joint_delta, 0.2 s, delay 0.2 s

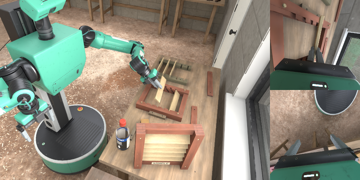R joints 102 84 -76 144 111 -104 62, 313 -339 205, 0 0 -100, 0 100 0, 110. L joints 52 49 -53 124 28 -96 -26, 606 272 105, 68 19 -71, 71 9 70, 8. Torso joints 449. Base. Camera 866 -566 859, -34 66 -67, 87 48 4

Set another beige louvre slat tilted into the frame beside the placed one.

L492496493500484505507492
